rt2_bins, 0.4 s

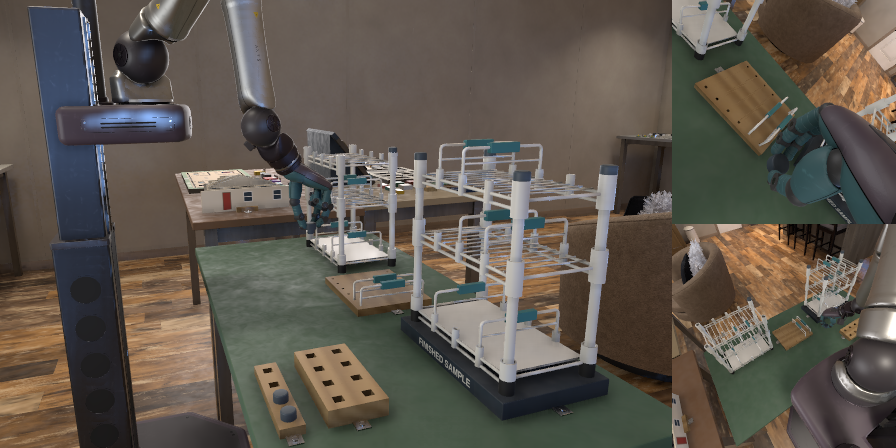R 374 -236 229, 0 0 -100, 96 28 0, 17, tips 15 31 124, 24 61 125, 7 64 125, -10 42 56, -22 42 51. Base. Camera 83 -1282 481, 31 92 -23, 95 -32 -1

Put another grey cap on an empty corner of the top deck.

0 161 190 161 128 128 150 250 128 128 128 128 128 128 128 128 128 128 128 128 128 128 128 128 128 128
